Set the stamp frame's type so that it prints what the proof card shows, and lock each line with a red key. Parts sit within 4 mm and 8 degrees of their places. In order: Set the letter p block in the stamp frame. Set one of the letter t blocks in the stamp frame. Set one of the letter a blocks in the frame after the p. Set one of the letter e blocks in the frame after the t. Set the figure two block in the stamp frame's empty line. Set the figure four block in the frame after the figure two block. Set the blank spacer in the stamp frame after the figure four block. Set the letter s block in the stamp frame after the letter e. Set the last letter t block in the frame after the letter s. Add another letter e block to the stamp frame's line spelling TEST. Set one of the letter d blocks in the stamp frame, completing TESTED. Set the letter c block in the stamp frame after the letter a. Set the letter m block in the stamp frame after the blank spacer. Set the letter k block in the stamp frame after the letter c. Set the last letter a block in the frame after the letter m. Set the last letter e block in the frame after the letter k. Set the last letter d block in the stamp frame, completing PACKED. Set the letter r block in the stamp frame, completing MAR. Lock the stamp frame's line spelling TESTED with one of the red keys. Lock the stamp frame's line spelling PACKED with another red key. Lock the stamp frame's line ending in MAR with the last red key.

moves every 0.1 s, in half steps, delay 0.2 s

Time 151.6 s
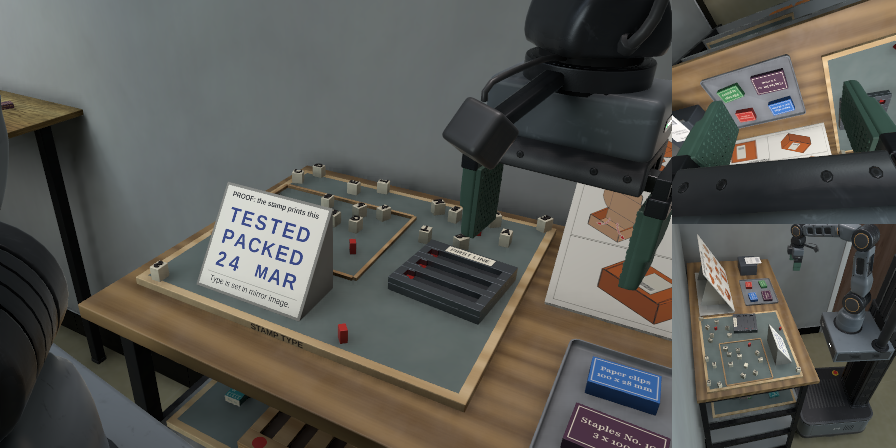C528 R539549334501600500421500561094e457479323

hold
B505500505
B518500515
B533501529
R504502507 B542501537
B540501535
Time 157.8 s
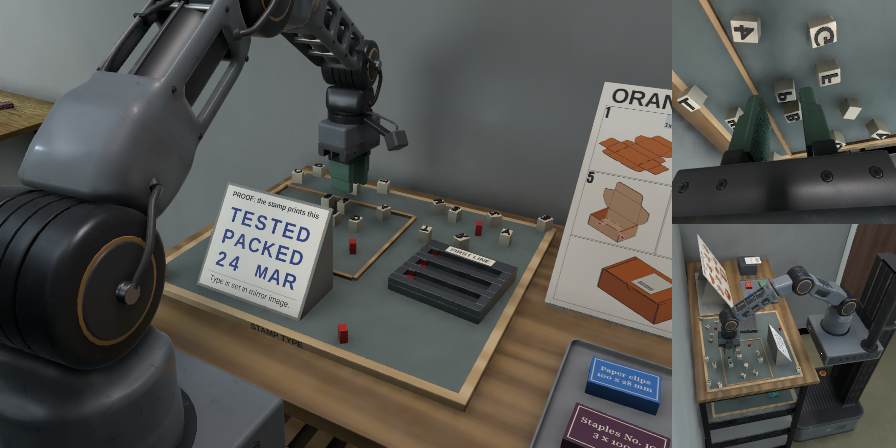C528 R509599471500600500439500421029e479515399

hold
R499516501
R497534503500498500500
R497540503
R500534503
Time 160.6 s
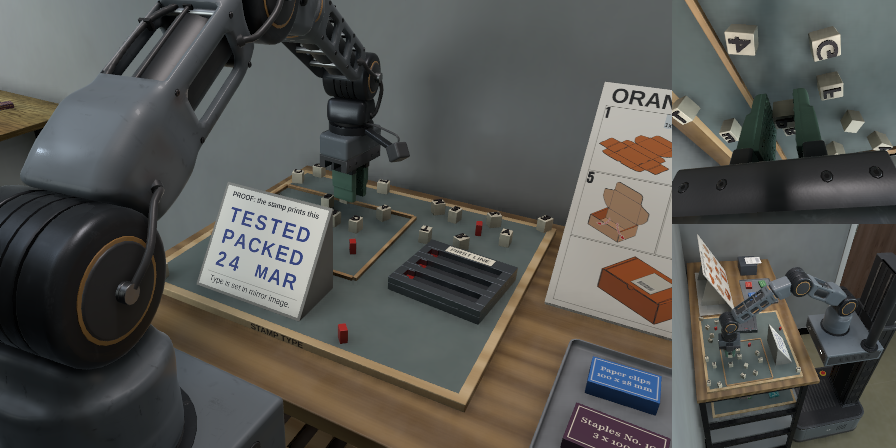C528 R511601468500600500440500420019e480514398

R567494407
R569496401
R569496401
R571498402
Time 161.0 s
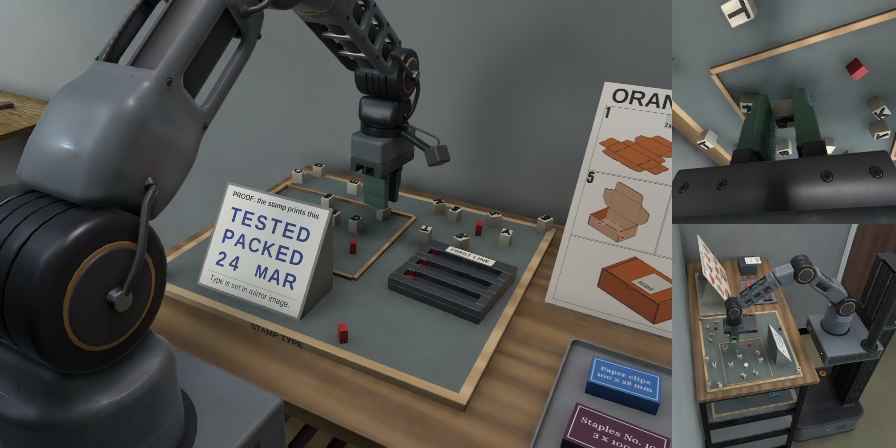C528 R525598449500600500440500420019e485505388

R571498402500498500500
R571498402
R571496402
R567498407
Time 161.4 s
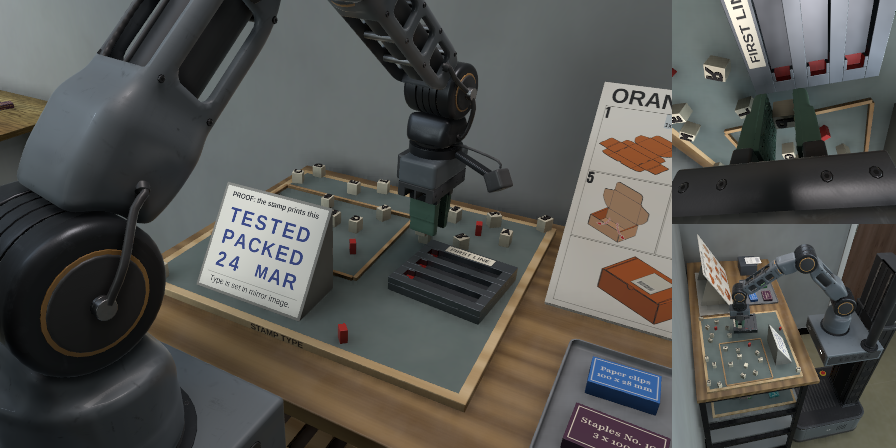C528 R540598427500600500441500420019e491500377

R554502425
R539504444
R522508469
R508512488
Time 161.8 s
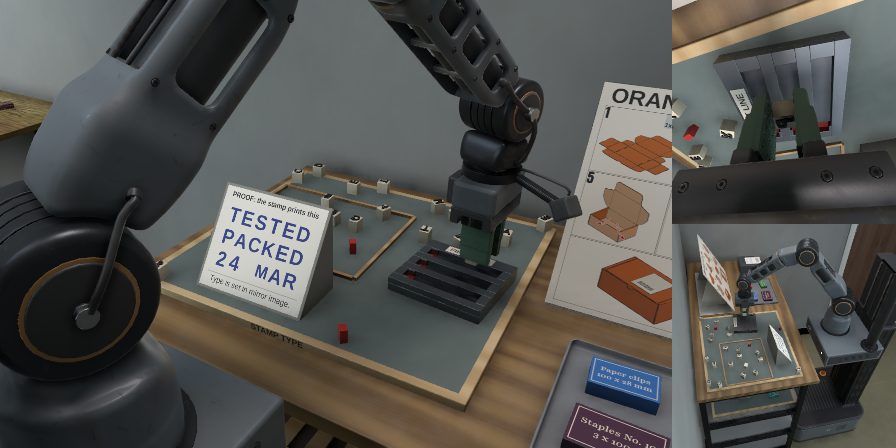C528 R552598410500600500441500420019e496499370

hold
hold
hold
hold
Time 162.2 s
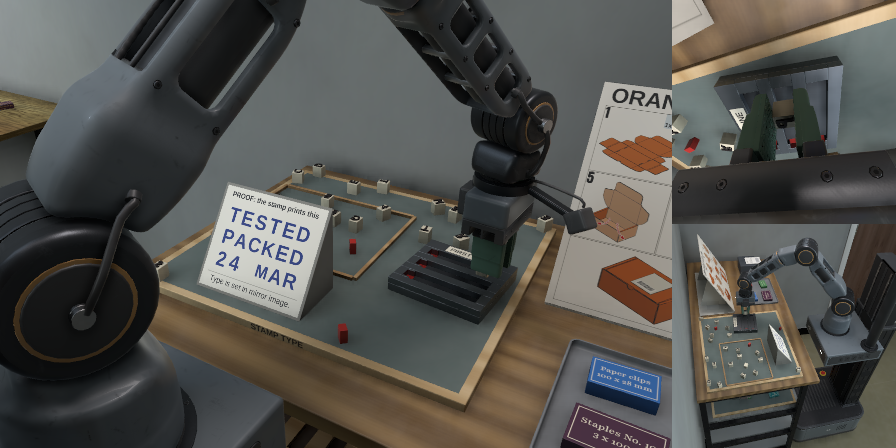C528 R553600409500600500441500420019e497500370

R501510501
R502518504
R503520503
R501516501
R501514499
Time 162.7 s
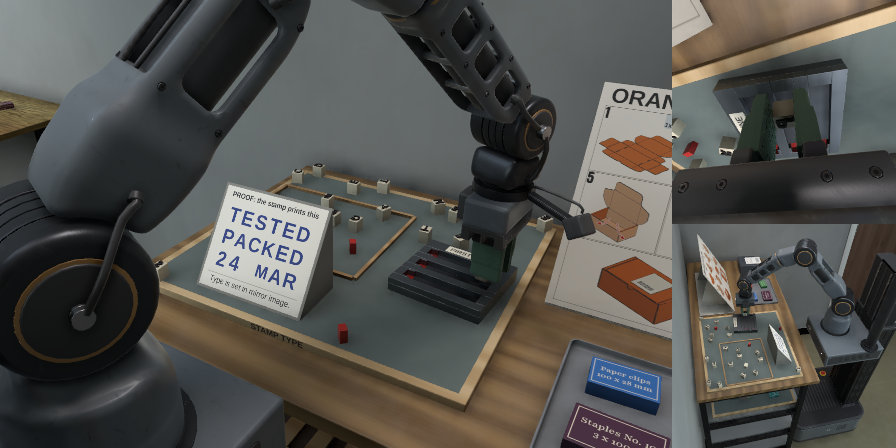C528 R553603409500600500441500420019e499501371

R501514499
R501512499
R501514499
R501508501
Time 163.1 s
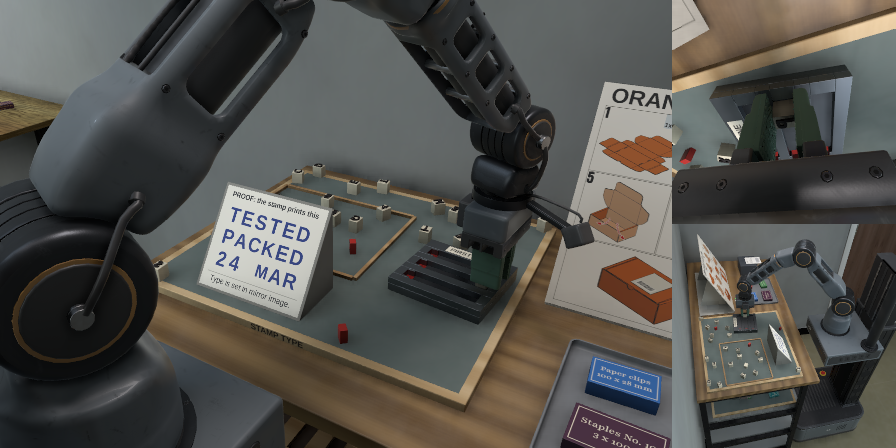C528 R553605409500600500441500420019e500503371

R500502500
hold
hold
R500500500500500500510
R500500500500500500505
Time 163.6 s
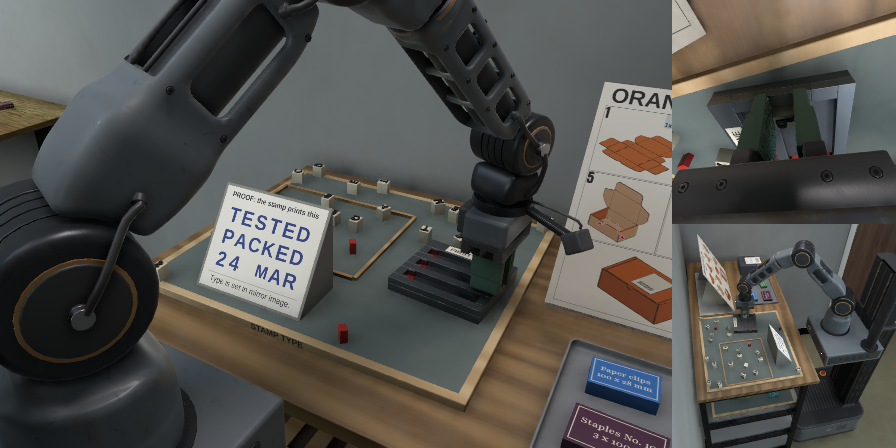C528 R554606409500600500441500420019e500503371

hold
hold
R500498500
R500484500
R498470506500500500505
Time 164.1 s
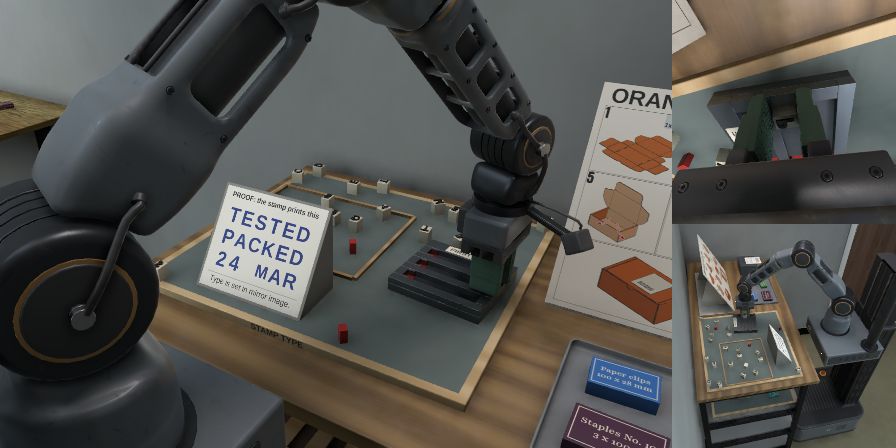C528 R554606409500600500441500420024e500503371

R489464528500498500500
R478466552500494500500
R464478583500492500500
R452490605500490500500
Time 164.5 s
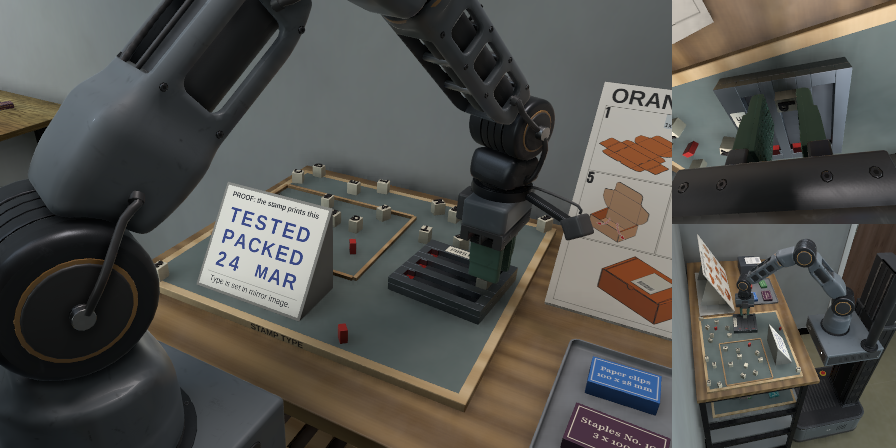C528 R552600413500600500441500419027e497501372

R447498616500488500500
R447498614500488500500
R455500596500490500500
R466502574501492499500
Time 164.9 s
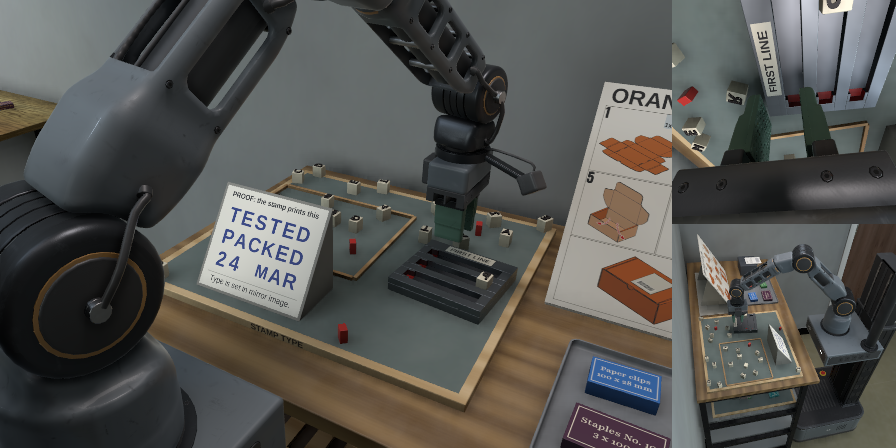C528 R542598435500600499448500414029e492506383

R481506545
R492510517
R500508503501500501500
hold
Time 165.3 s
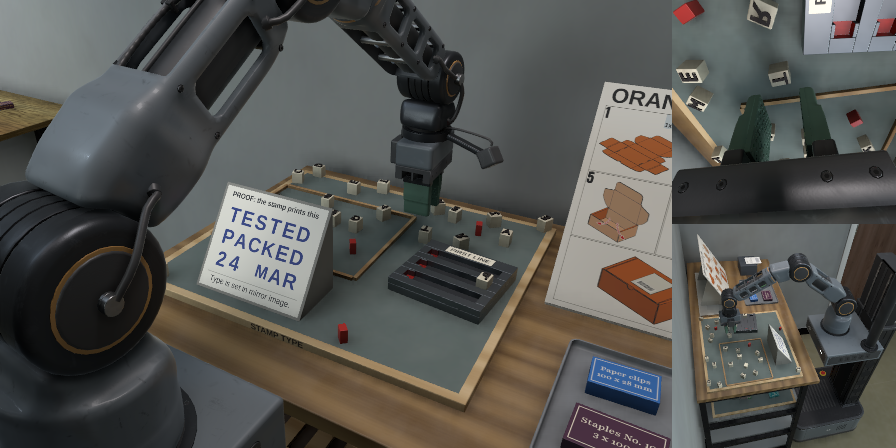C528 R535599449501600500452500412029e490510389

hold
hold
R497516500500496500500
R496532499499492501500
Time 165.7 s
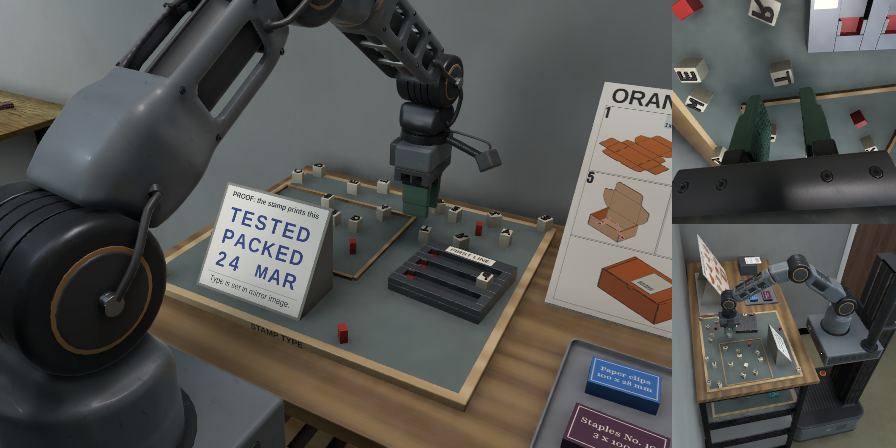C528 R536599449500600500452500412029e491510389

R496540499
R500536500500496500500
R500526500
R500518500500500500484
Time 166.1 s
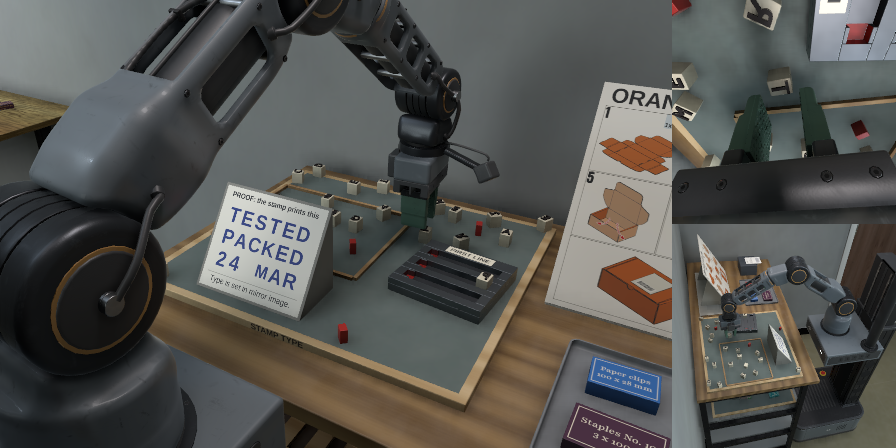C528 R535606449500600500456500410029e492514391

hold
R500504500
hold
hold
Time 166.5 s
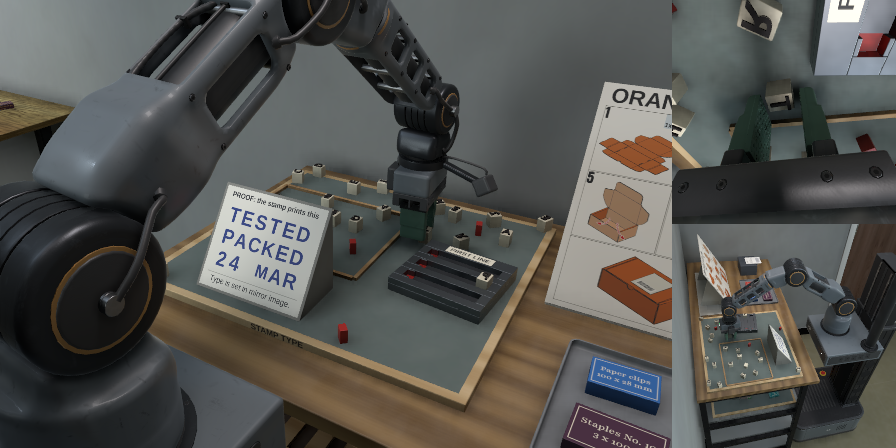C528 R535609449500600500456500410029e492515392

hold
hold
R500500500500500500493
R500500500500500500504
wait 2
R500482500
R501464499500502500500
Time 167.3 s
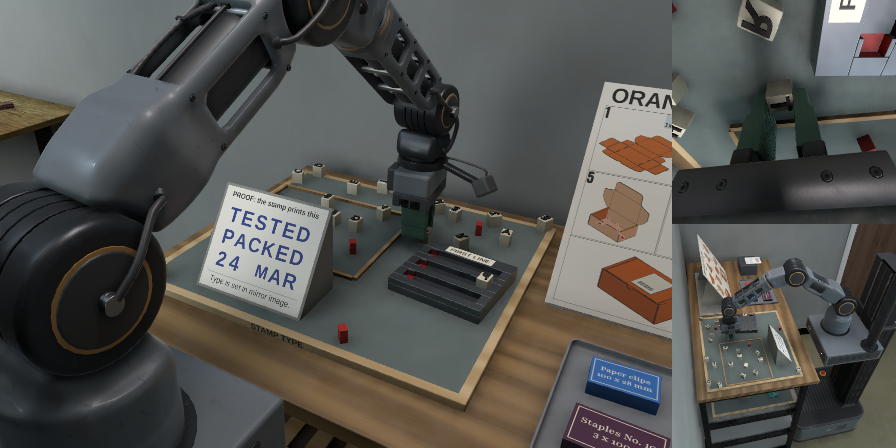C528 R535609449500600500456500410019e492515392

R502452494500514500500
R508452488500530500500
R513466482500550500500
R518486476500568500500
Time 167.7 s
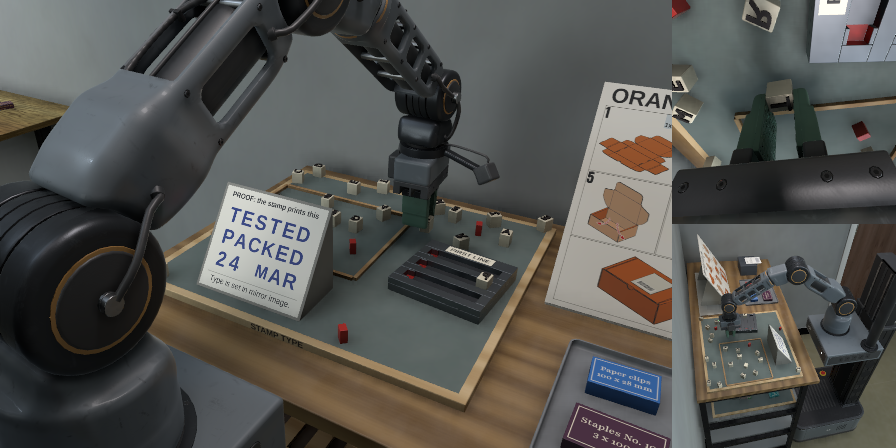C528 R535602448500600500450500414019e491510389

R521498473500578500500
R520500472499580499500
R520498472499580499500
R520498472500580500500
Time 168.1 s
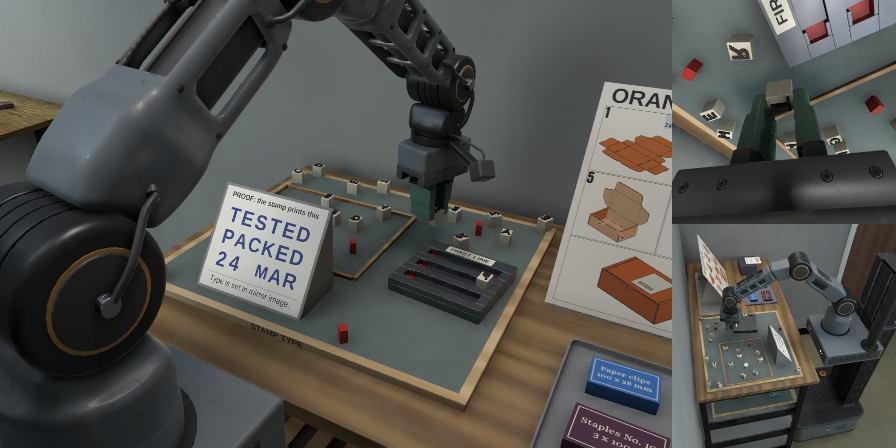C528 R539599443500600500414500449019e492508386

R521498470500582500500
R521498470499582499500
R521498473499580499500
R520500472500580500500
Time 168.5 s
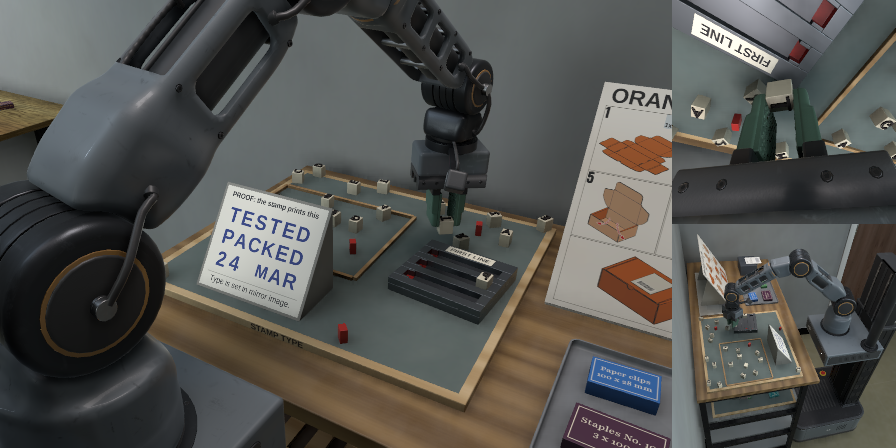C528 R544598437500600500400500508019e494507383

R521500470500582500500
R521498470500582500500
R521498473500580500500
R520498472500580500500
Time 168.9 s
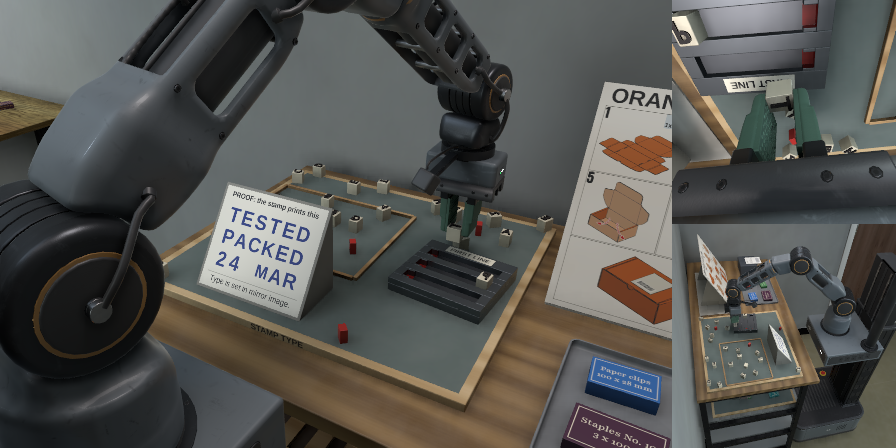C528 R548598431500600500422500563019e496506380

R520498472499582499500
R521498470499582499500
R521500470500580500500
R521500470500580500500
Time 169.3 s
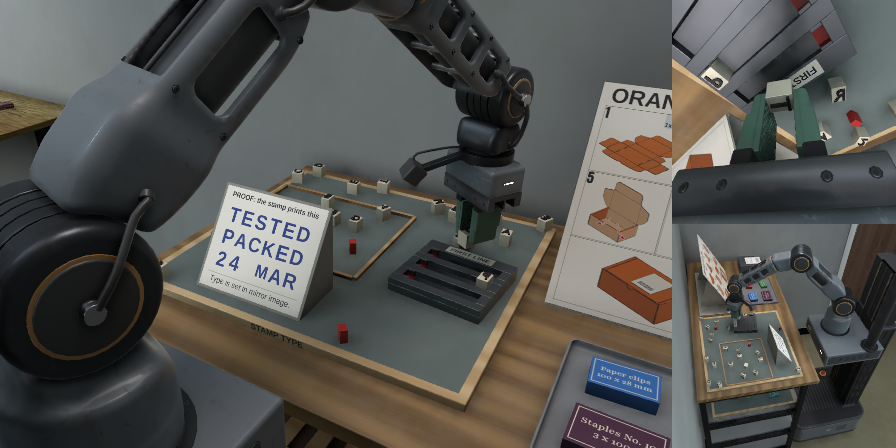C528 R552598425500600500472500596019e498505377

R520498472500582500500
R520498475499580499500
R517502478499566499500
R513506482500550500500
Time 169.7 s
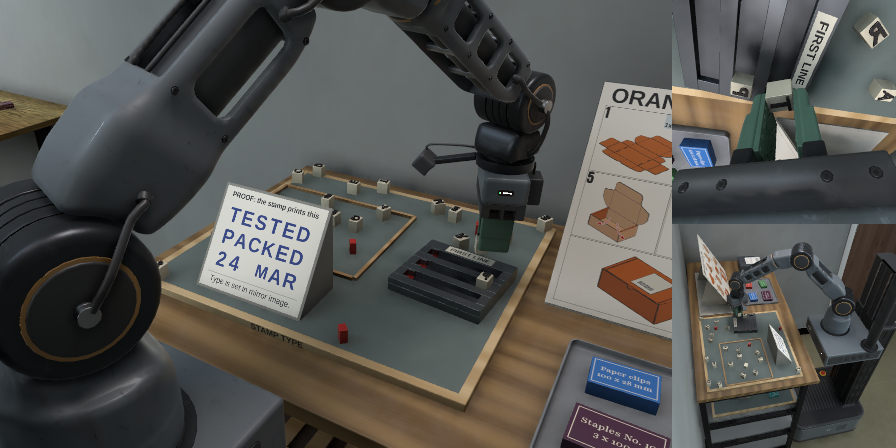C528 R557598418500600500531500595019e500504374

R506510490501528499500
R503512497500512500500
hold
R500502500500500500500
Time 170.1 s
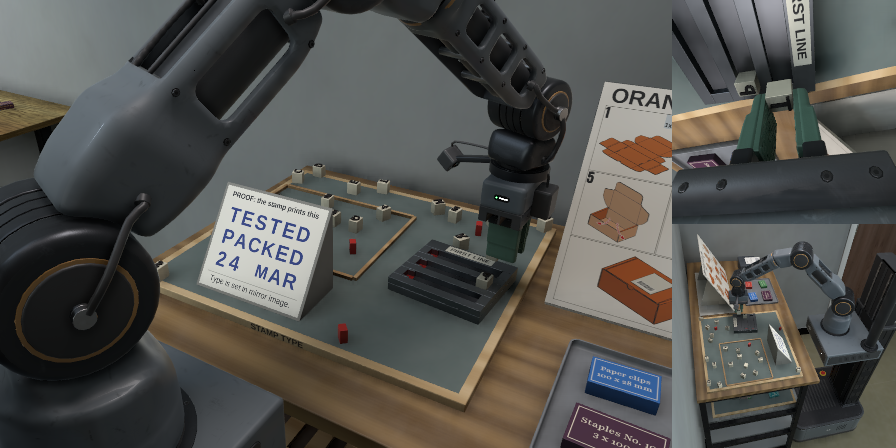C528 R559599415500600500559500581019e501505373

hold
hold
R500510500
R500518500
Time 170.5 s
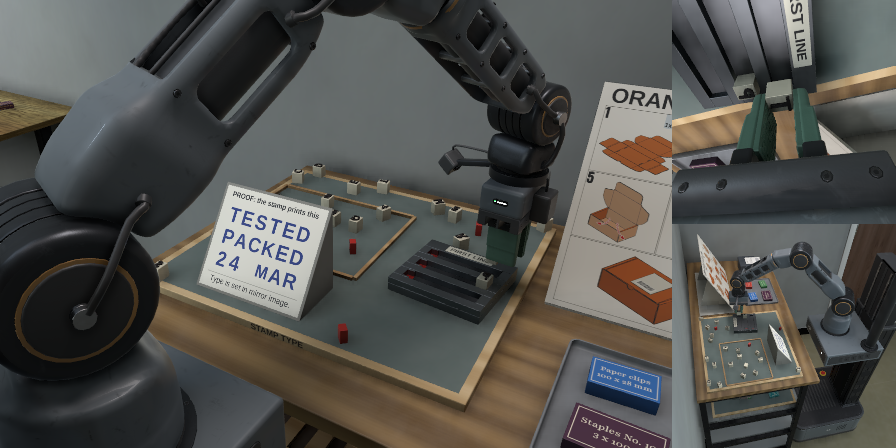C528 R559600415500600500560500580019e501505373

R501520499
R503516497
R503514497
R501514499
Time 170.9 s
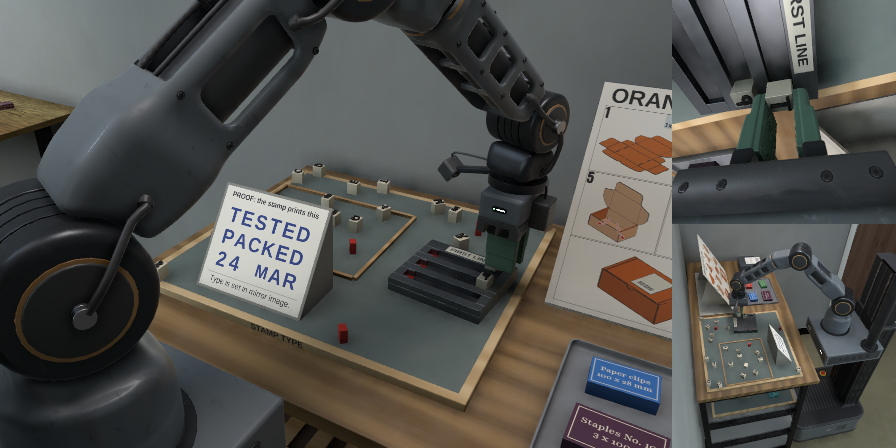C528 R559603415500600500559500580019e502507374

R500512500
R501510499
R501506499
hold
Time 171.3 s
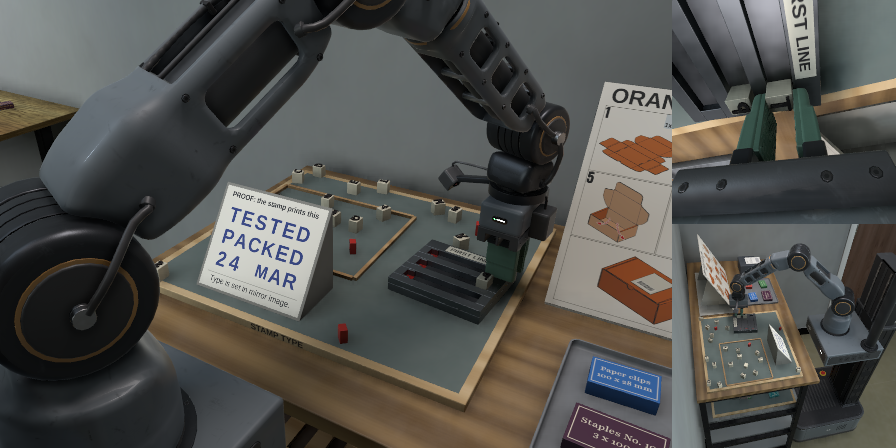C528 R560606415500600500559500580019e503508374

hold
R500500500500500500510
R500500500500500500505
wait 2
R500498500
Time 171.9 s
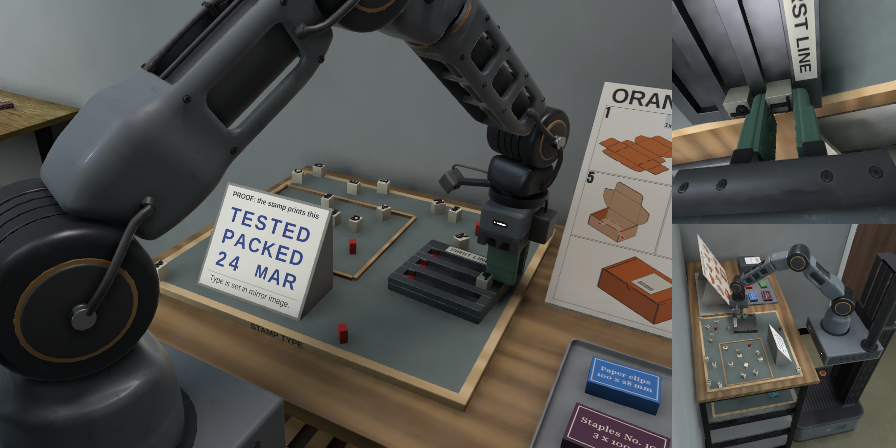C528 R560606415500600500559500580020e503508374

R499488499
R500476503
R502466518500498500500
R506464538500496500505
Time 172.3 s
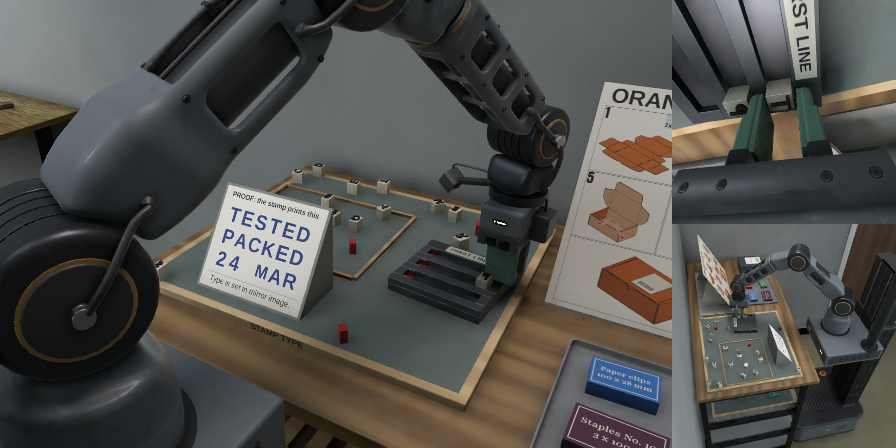C528 R560605415500600500559500580024e503507374

R512474564500494500500
R515488588500492500500
R519496602500490500500
R519498602500490500500
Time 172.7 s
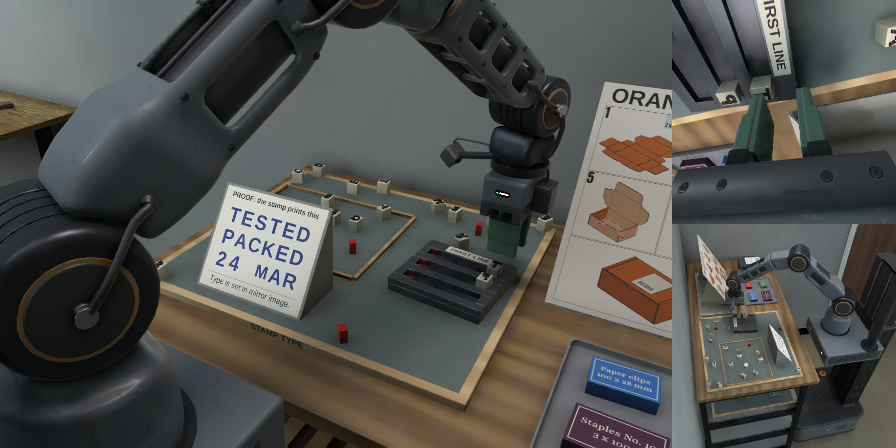C528 R562598425500600500557500582029e503512379

R515502583500492500500
R509506559500494500500
R505506531
R503508511
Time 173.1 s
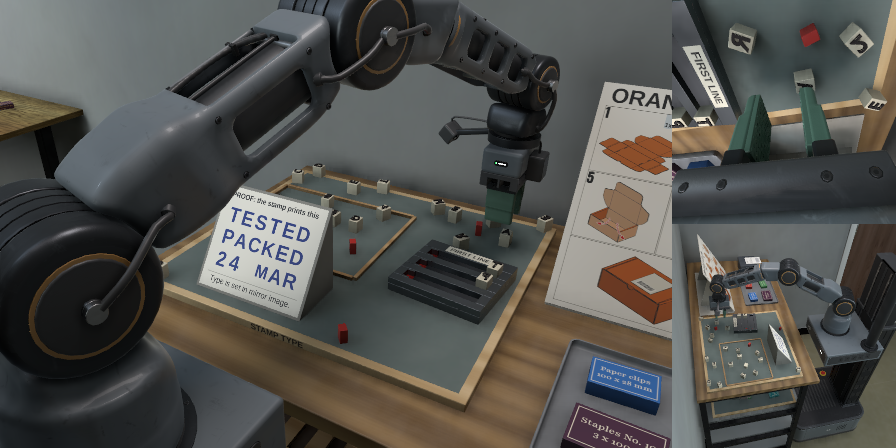C528 R565598444500600499551501586029e506528389

hold
hold
hold
R499516499501498501500
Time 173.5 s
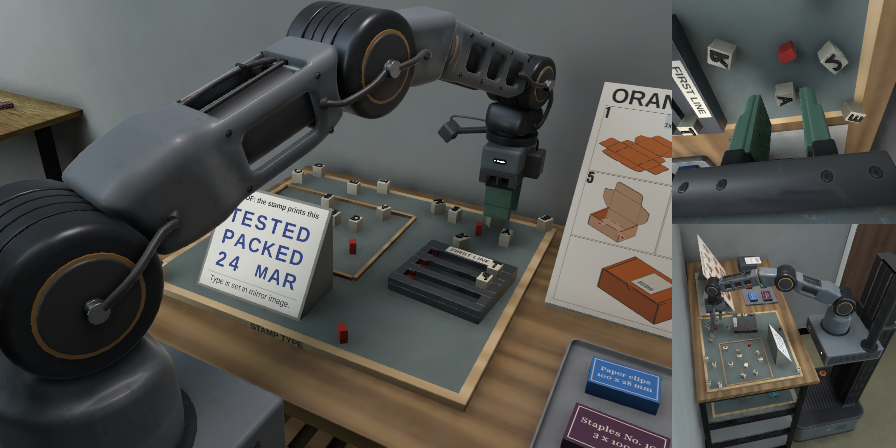C528 R565599447500600500550500586029e506531390

R500534497501496501500
R500540497500496500500
R501534499501496499500
R499526499
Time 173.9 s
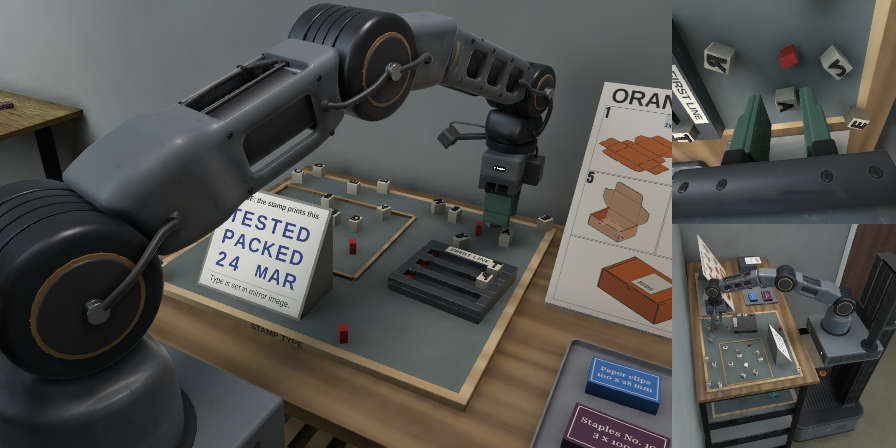C528 R565604446499600500549500587029e507532390

R500518500500500500484
R500508500
R500504500
hold
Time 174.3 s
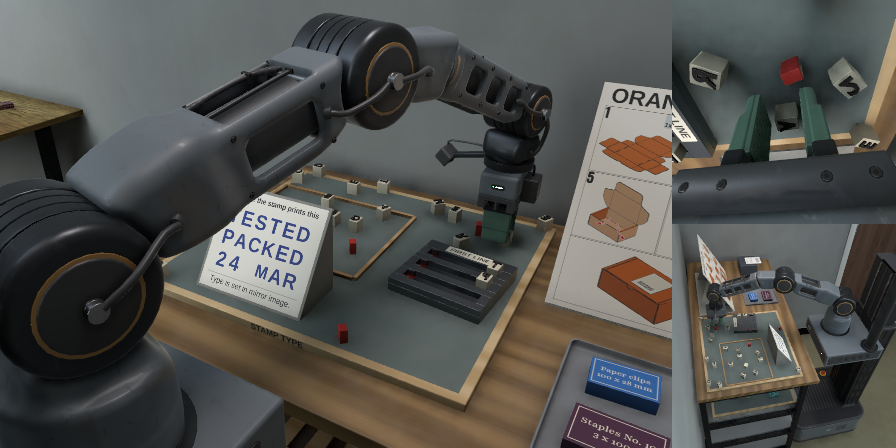C528 R565609446500600501548500588029e507534390

hold
hold
hold
hold
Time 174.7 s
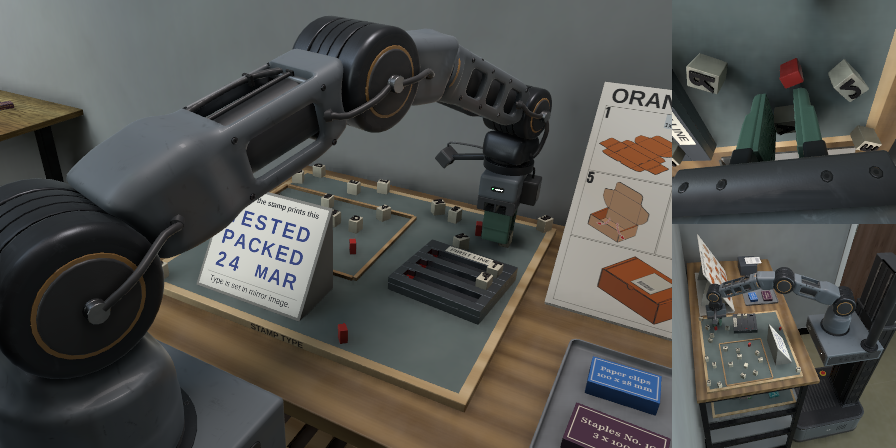C528 R565609446500600501548500588019e507534390

R500500500500500500493
R500500500500500500504
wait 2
R500484500
R497466497
R491452484500502500500
R478450464500504500500
R462462437500508500500
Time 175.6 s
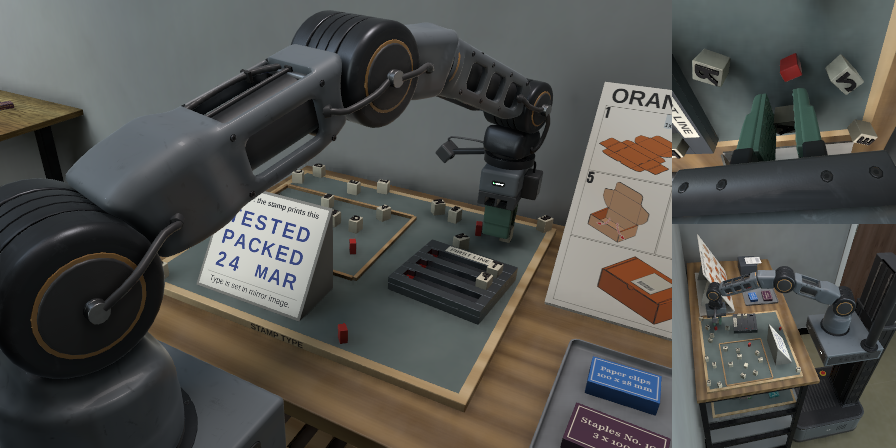C528 R565605446500600501548499588019e506529389

R445480414499510501500
R436492400499512501500
R436496400499512501500
R448498417499510501500
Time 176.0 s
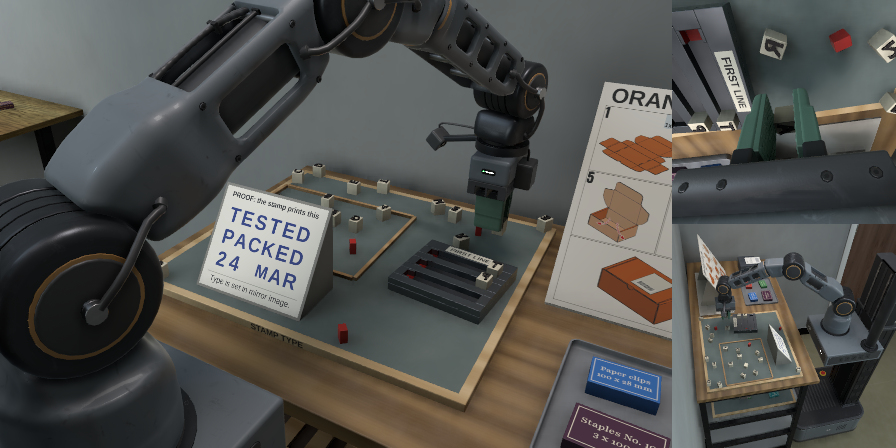C528 R556598431500600501553499585019e499507379

R463504440499508501500
R480510469
R492512488
hold
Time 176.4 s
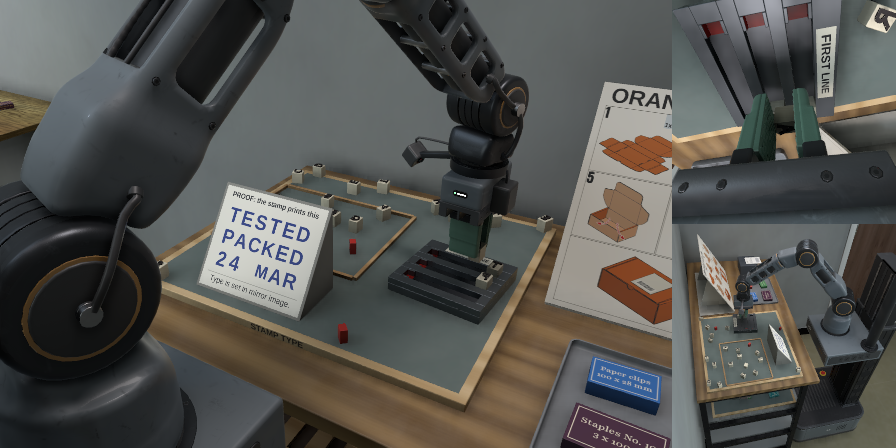C528 R546598415500600501559500581019e494498372

hold
R500500500
hold
R500502500500502500500
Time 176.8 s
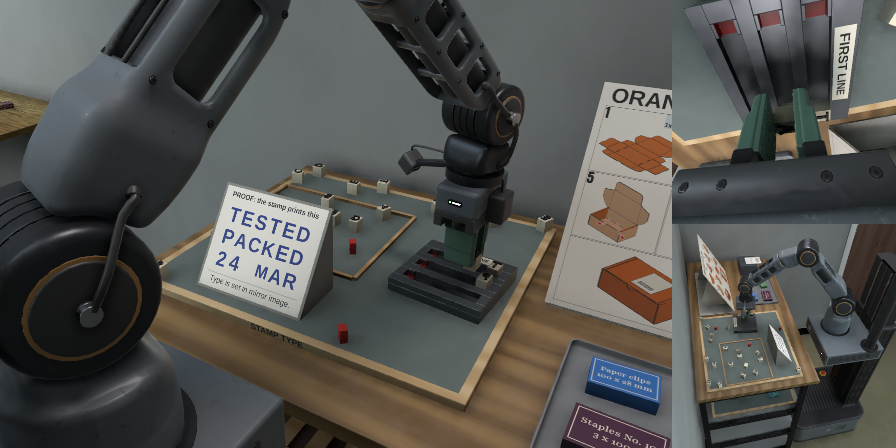C528 R545600415499600500559500581019e494499372

R501510499
R501518499
R503520500
R504518498
R503514497
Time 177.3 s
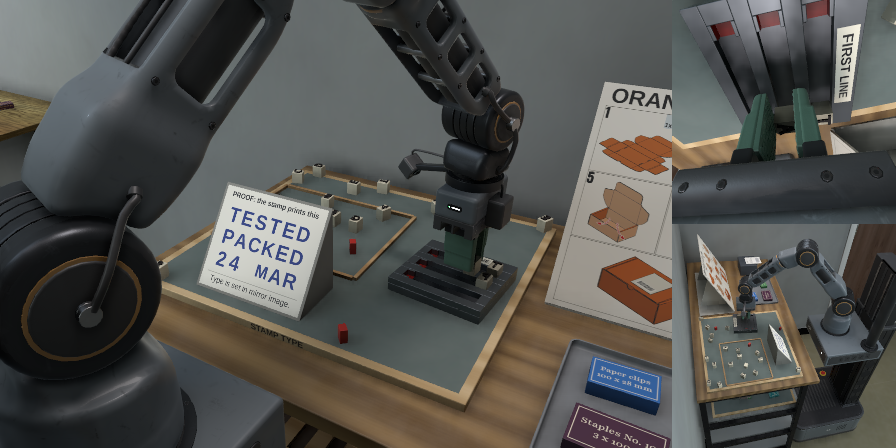C528 R546602415499600500560500580019e495500373

R501512499
R500512500
R501512499
hold
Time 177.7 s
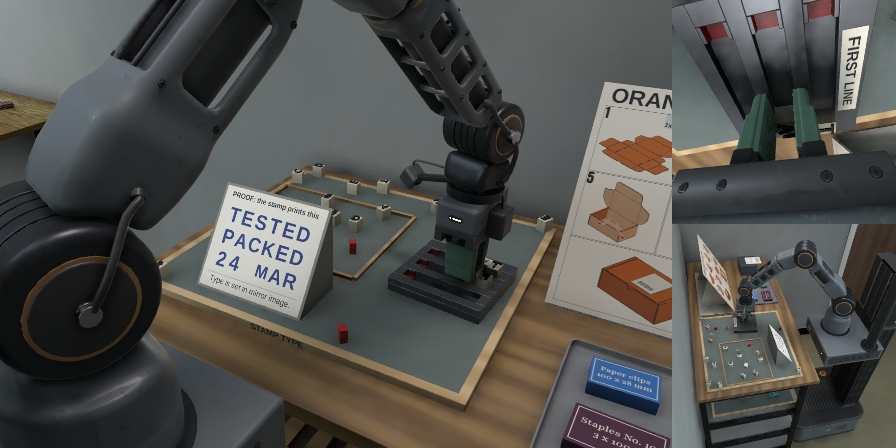C528 R546605414499600500560500580019e496501373

R500502500
hold
hold
R500500500500500500510
R500500500500500500505
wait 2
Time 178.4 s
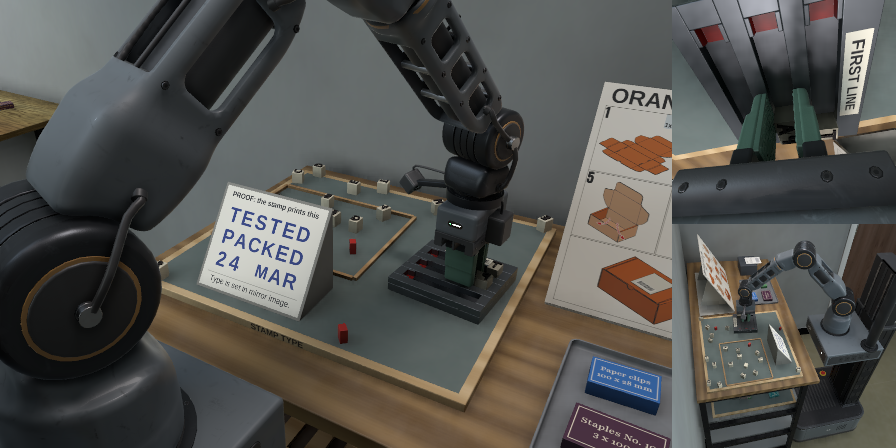C528 R546607414500600500560500580019e497502374

hold
hold
hold
hold
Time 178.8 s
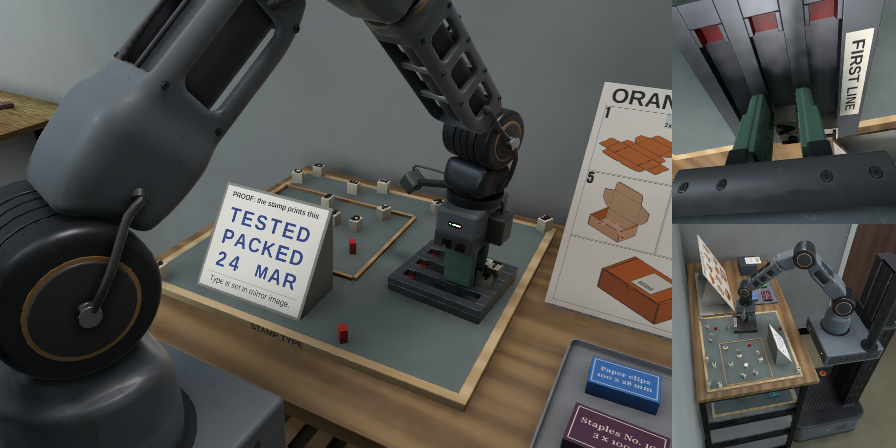C528 R546607414500600500560500580024e497502374

R500492500
R500476503
R495466514501492499505
R485464538501478499500
R471472565503460497500
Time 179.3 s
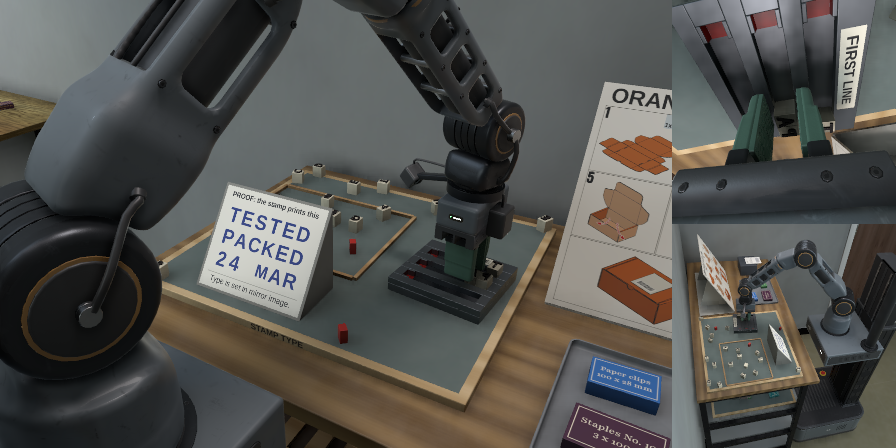C528 R546602415500600501558499582024e495500373

R459486594503442497500
R453496613504432496500
R450498619504428496500
R450498619505428494500
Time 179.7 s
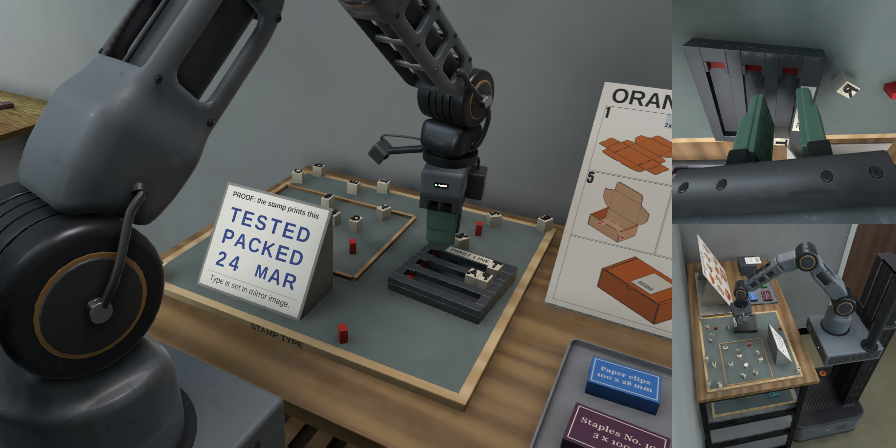C528 R538598434502600503522497597024e490502380

R450498619504428493500
R449498621504426493500
R449498621502426491500
R450500619502428491500
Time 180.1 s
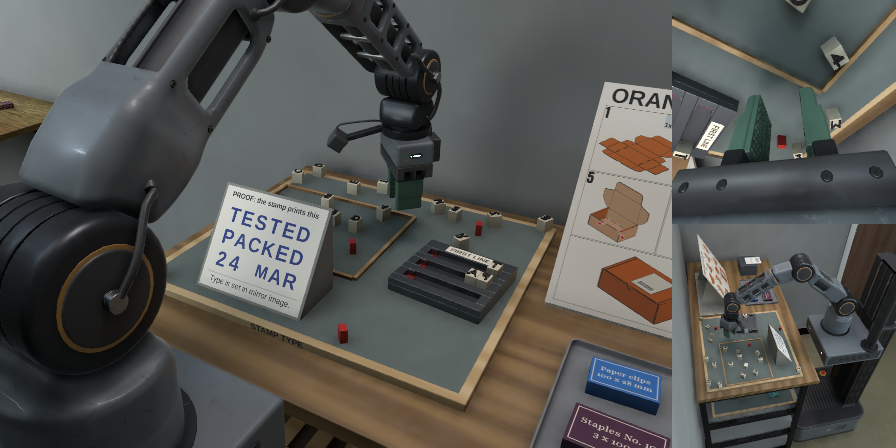C528 R527598460504600507468495595029e486510392

R450500619502428491500
R457500609502434491500
R465502590502448491500
R476506559500466494500
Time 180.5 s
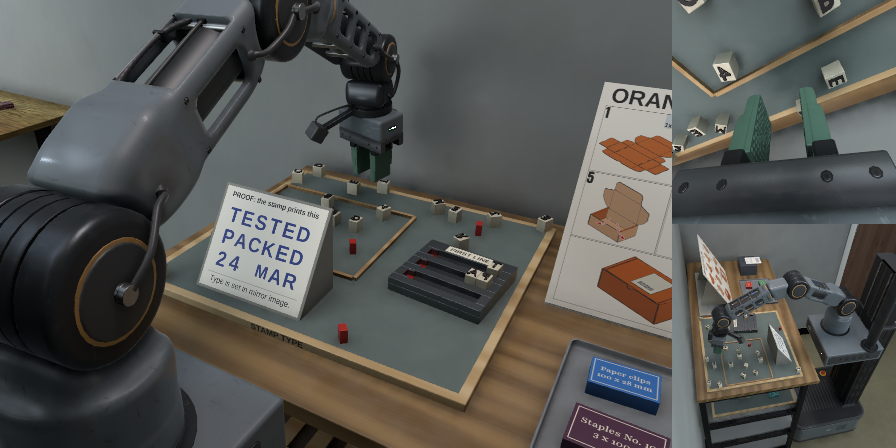C528 R516597485507599510425498566029e481526405

R489508530500482497500
R498508511
hold
hold
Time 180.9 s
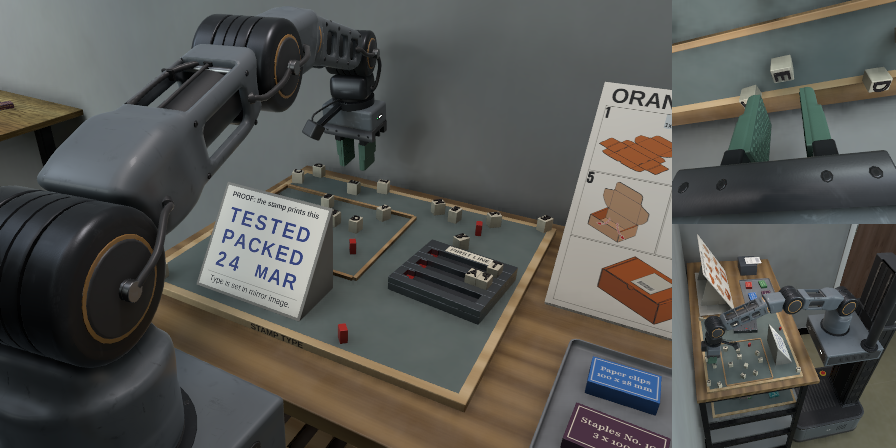C528 R513599493508599511415501552029e480537409

hold
R501516501501498501500
R502532504501496501500
R502540504500496500500
R502534504
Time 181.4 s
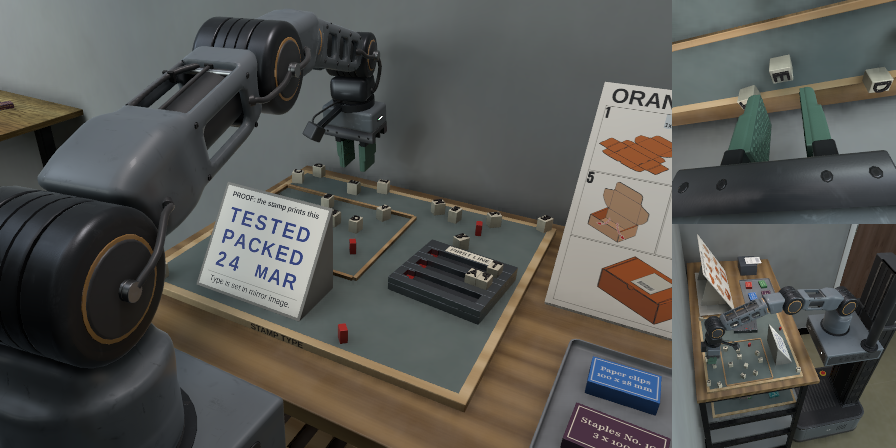C528 R513601493507599512414500551029e480539410

R501524501
R501516501500500500484
R500510500
hold
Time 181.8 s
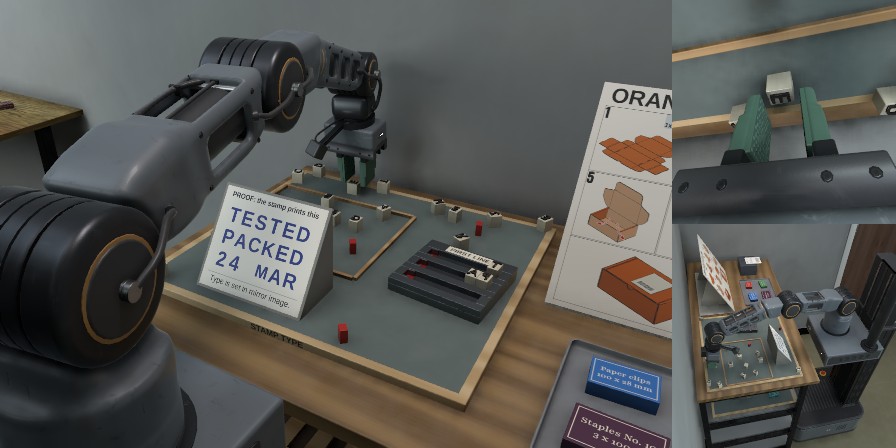C528 R514608494507599512414500550029e480543410

hold
R500500500
hold
hold
